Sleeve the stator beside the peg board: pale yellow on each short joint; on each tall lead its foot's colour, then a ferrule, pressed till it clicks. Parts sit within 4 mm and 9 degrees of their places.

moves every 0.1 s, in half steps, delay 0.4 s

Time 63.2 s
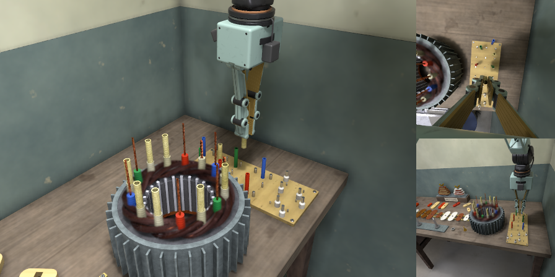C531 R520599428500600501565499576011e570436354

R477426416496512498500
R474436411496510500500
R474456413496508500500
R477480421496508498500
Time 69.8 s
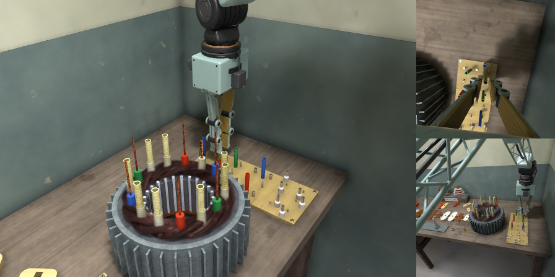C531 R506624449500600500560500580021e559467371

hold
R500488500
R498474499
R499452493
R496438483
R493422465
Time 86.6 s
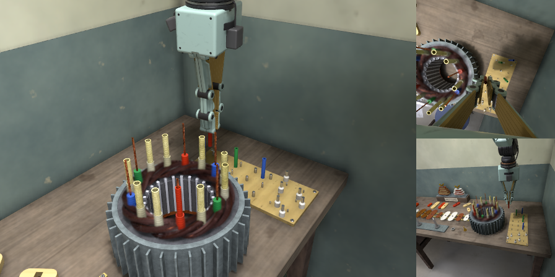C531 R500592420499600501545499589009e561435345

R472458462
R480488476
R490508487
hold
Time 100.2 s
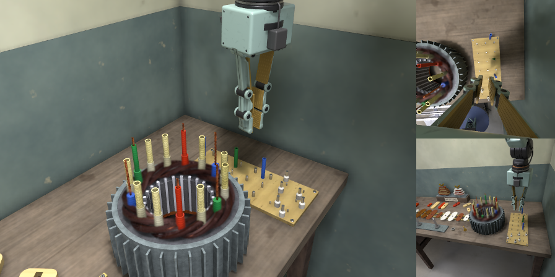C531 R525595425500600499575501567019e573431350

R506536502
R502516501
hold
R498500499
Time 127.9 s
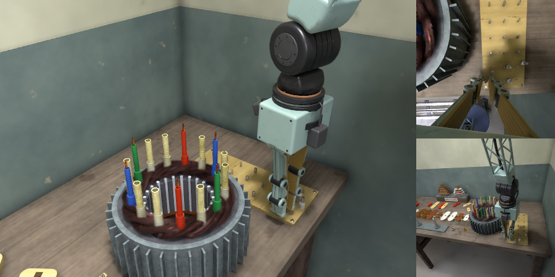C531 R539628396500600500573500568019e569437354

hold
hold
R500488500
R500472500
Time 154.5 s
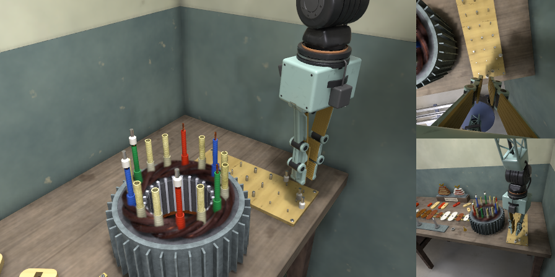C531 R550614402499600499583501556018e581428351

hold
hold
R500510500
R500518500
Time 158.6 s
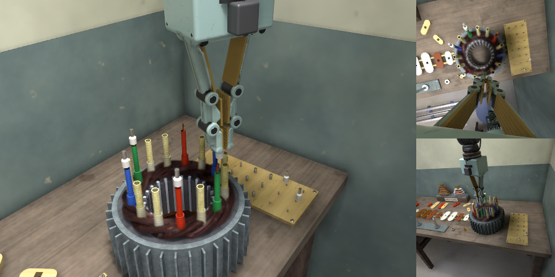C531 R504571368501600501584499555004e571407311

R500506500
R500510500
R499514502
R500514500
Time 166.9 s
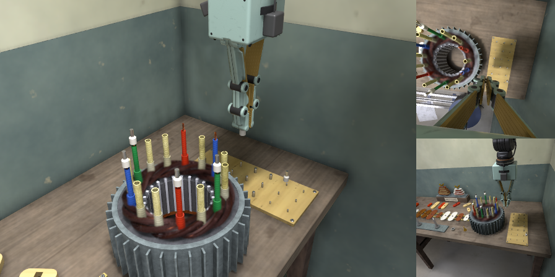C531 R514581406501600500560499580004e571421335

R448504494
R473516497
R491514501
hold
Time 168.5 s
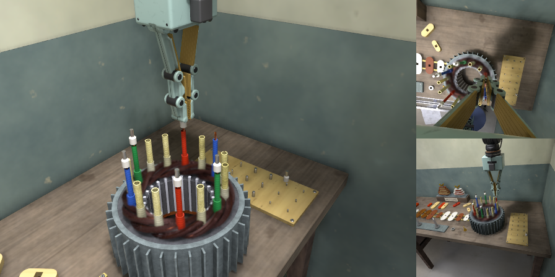C531 R487576403500600500560500580004e558427333

hold
R500536500
R500538500
R500540500
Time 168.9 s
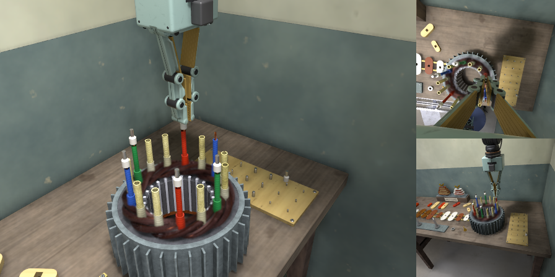C531 R488577403499600500560500580004e558428333

R500538500
hold
hold
R500518500
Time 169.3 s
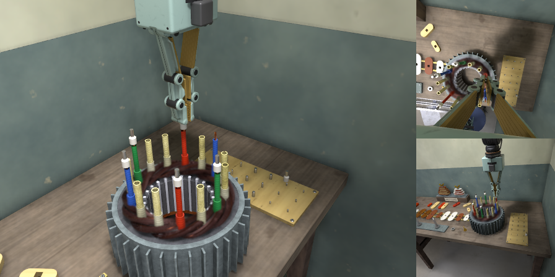C531 R487577403499600501560500580005e558428333

R500502500499500497512
R500498500
R500498500500500500500
hold
hold
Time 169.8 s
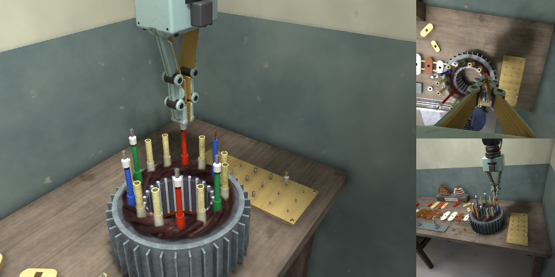C531 R487577403500600500560500580004e558428333

hold
hold
R500500500
hold
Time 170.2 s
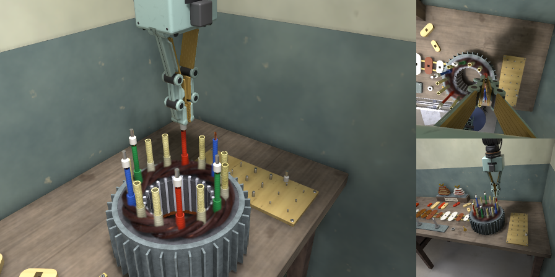C531 R487577403500600500560500580005e558428333

hold
R500488500
R502472501
R511460505
R527462509
R550486521
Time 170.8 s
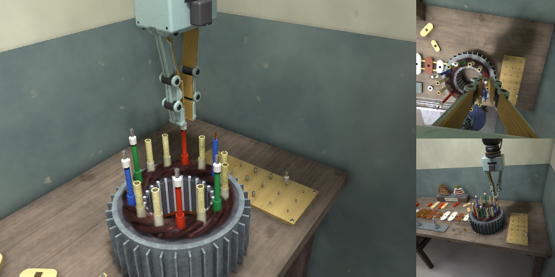C531 R487577403500600500560500580018e558428333

R570512529
R584540538
R589556535
R587566535
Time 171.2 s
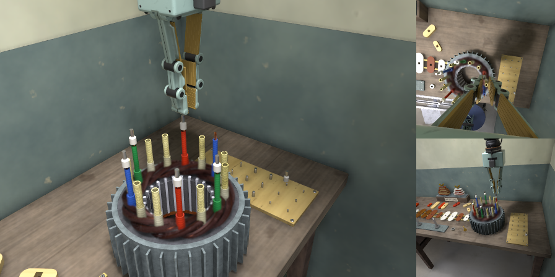C531 R490570404500600500560500580018e561424331

R583570535
R581572534
R579574533
R577578533
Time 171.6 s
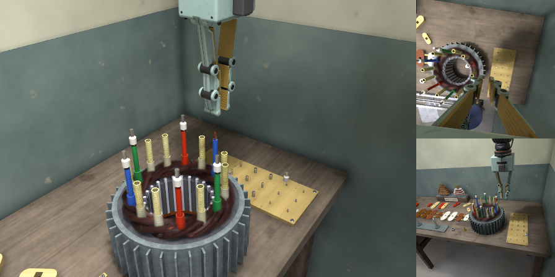C531 R507577410499600500560501580018e569423337

R575582534
R574584531
R569584527
R560582523
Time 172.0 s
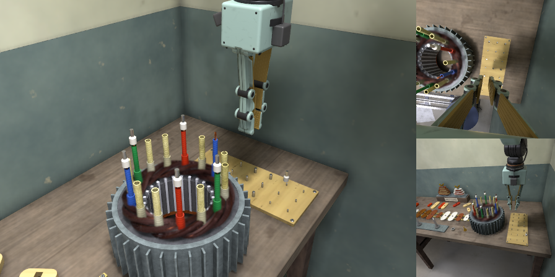C531 R524592417499600499560501580018e574427346

R550578521
R531560513
R517538507
R504516500
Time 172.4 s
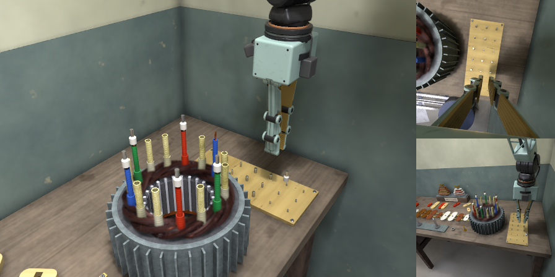C531 R538607423499600499560501580018e578435358

R500506500
hold
hold
R500510500
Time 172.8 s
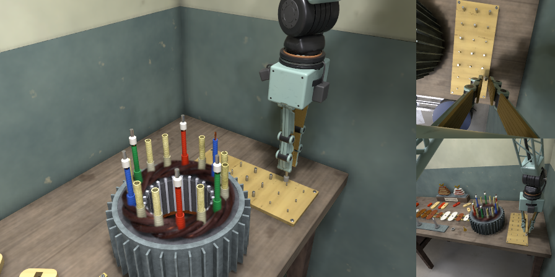C531 R547623427499600499560501580018e580443366

R500518500
R500524500
R500522500
R500514500
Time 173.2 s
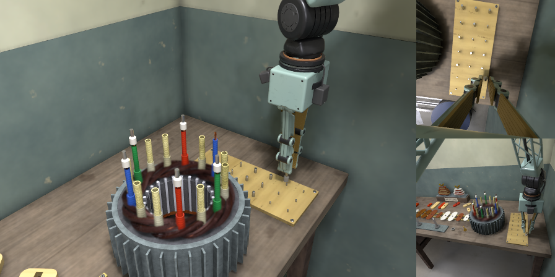C531 R547623427500600500560500580018e579443366

hold
hold
R500500500500500500482
hold
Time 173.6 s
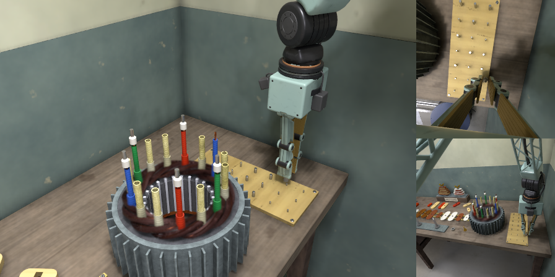C531 R547627427500600500560500580018e578446367

hold
hold
hold
hold
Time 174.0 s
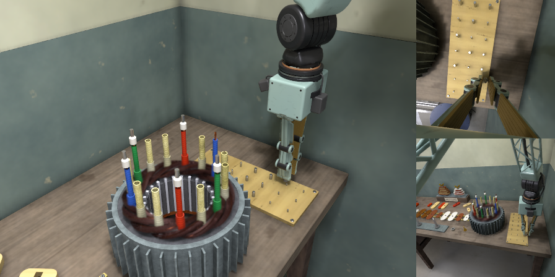C531 R547628427500600500560500580018e578446368

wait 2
R500486500
R498470499
R492446494
R482430486
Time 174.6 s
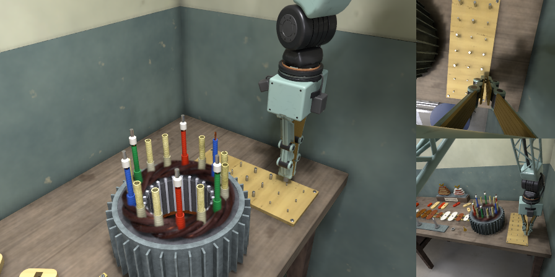C531 R547628427500600500560500580004e578446368

R466414473
R452410465
R442412456
R439414455
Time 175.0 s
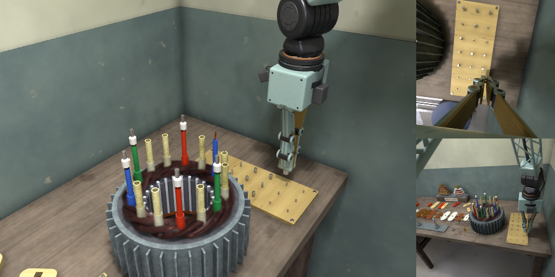C531 R546621426500600500560500580004e579442365

R435414453
R434418451
R433422448
R431424447
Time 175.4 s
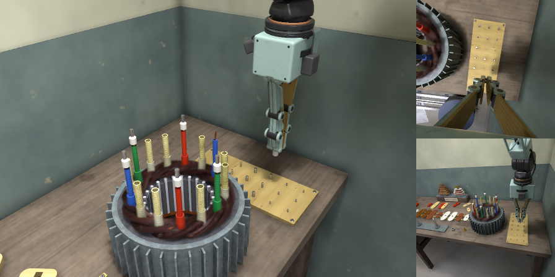C531 R536602418500600501560499580004e578430352

R427426446
R427432447
R432448450
R442466456
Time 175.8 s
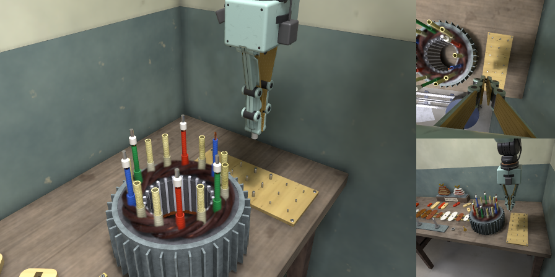C531 R522585408500600501560499580004e575421339

R460490470
R478510486
R493514497
R498506499
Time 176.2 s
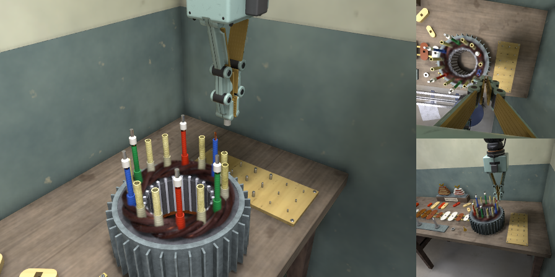C531 R507571397501600501560499580004e571416328

hold
hold
R500506500
R500510500
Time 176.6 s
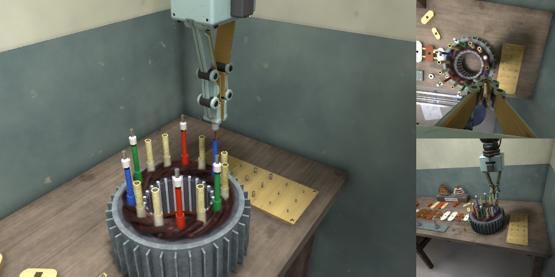C531 R503572394501600500560500580004e568417326

R500514500
R500514500
R500514500
R500516500
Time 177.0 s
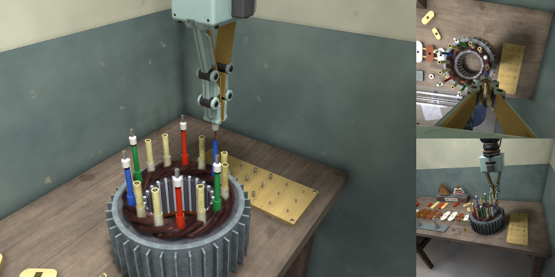C531 R503573394500600500560500580004e568417326

R500520500
R500524500
R500524500
R500528500
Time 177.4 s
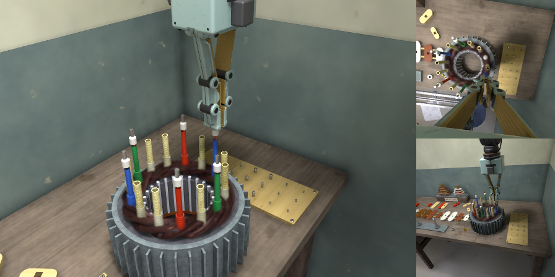C531 R503576394500600500560500580004e567418327

R500530500
hold
hold
R500514500
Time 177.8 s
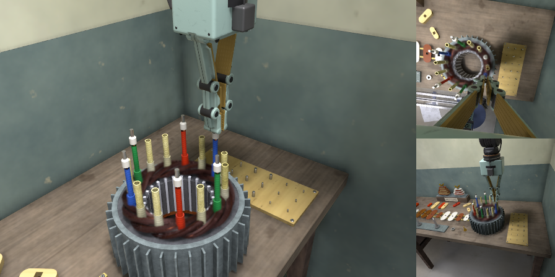C531 R503577394500600500560500580004e567418328

R500502500500500500512
R500498500
hold
hold
hold
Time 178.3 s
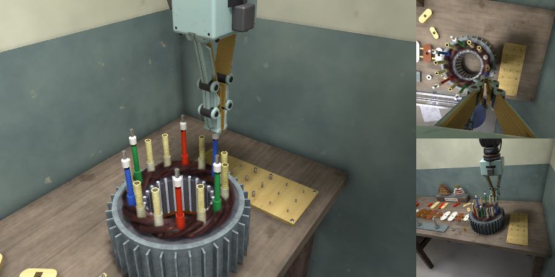C531 R503577394500600500560500580004e567418328

hold
hold
R500486500
R500468500
R500438500
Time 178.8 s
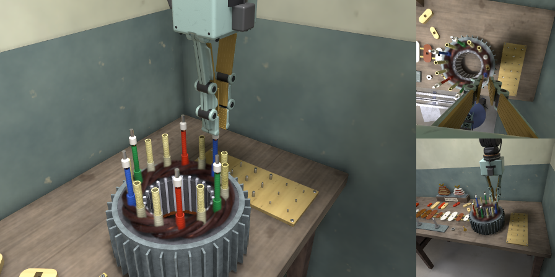C531 R503577394500600500560500580018e567418327

R500416500498500499532
R500406500
R500408500
R500430500
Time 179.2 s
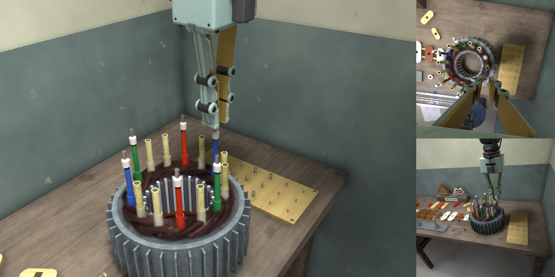C531 R503572394500600500560500580018e568417326

R500456500
R500484500
R500496500
hold
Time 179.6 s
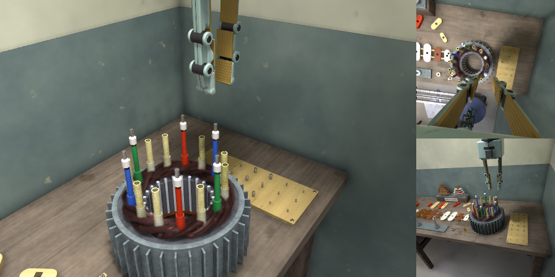C531 R503553394499600500560500580049e574410321

hold
hold
hold
hold
